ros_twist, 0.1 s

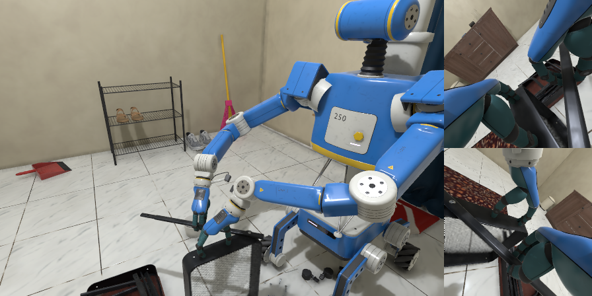R 592 -217 368, 0 0 -100, 77 64 0, 16, tips 15 31 124, 20 61 125, 4 62 125. L 615 -101 374, 1 -1 -100, -99 14 -1, 78, tips 15 0 124, 21 -93 126, 4 -93 125. Base. Camera 956 411 983, -54 -74 -40, -81 59 0

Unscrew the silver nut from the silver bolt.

right_twist: {linear: {x: -0.104, y: -0.063, z: 0.000}, angular: {x: 0.00, y: 0.00, z: -0.74}}
right_gripper: {position: 0.001}
right_thumb: {thumb_x: 0.000, thumb_y: 0.000, thumb_z: 0.000}
right_index: {index_x: 0.000, index_y: 0.000, index_z: 0.000}
right_middle: {middle_x: 0.000, middle_y: 0.000, middle_z: 0.000}
left_twist: {linear: {x: 0.000, y: 0.000, z: 0.000}, angular: {x: 0.00, y: 0.00, z: 0.00}}
left_gripper: {position: 0.079}
left_thumb: {thumb_x: 0.000, thumb_y: 0.000, thumb_z: 0.000}
left_index: {index_x: 0.000, index_y: 0.000, index_z: 0.000}
left_middle: {middle_x: 0.000, middle_y: 0.000, middle_z: 0.000}
cmd_vel: {linear: {x: 0.000, y: 0.000}, angular: {z: 0.00}}
